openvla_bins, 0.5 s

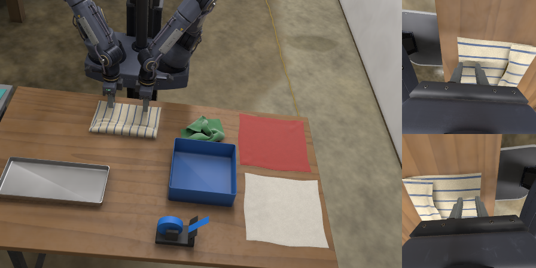R -364 -130 1737, -12 72 69, 2 -69 72, 29. L -225 -115 1748, -13 72 68, -3 69 -73, 29. Base. Camera 1248, 12 -68 -73

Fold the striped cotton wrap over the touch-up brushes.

126 131 140 137 129 129 67 127 131 139 139 129 127 68 128 128 128
